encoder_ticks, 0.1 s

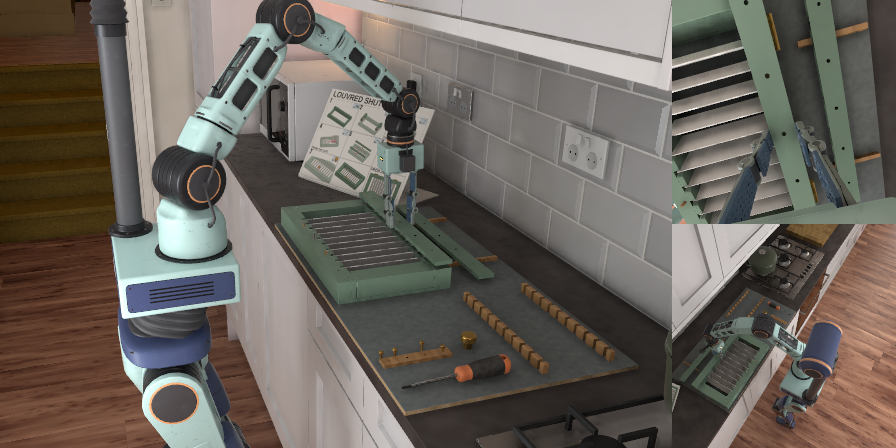R joints -23 35 -7 94 5 49 -75, 544 163 91, 4 0 -100, 100 -1 4, 39. Torso joints 424. Base. Camera -135 -1335 712, 30 88 -36, 95 -32 1
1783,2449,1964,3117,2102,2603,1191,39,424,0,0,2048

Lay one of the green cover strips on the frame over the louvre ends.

1785,2456,1965,3120,2102,2593,1190,1,424,0,0,2048
